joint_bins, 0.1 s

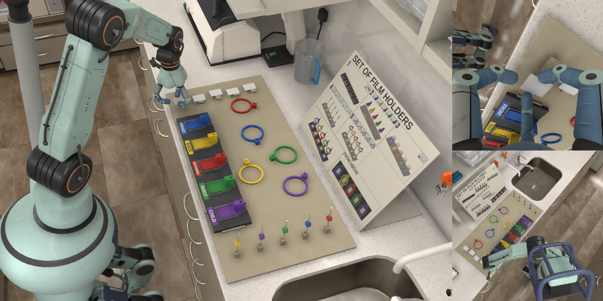R joints -44 18 108 -10 47 50, 320 314 36, 0 0 -100, 100 0 0, 33, tips 0 -23 132, 22 12 131, -22 12 132. Torso joints 225. Base. Camera 145 -868 1086, 19 65 -74, 96 -29 -1

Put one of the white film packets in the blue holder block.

134 122 136 129 127 121 57 128 128 128 128 128 128 128 128 128 128 128 128 128
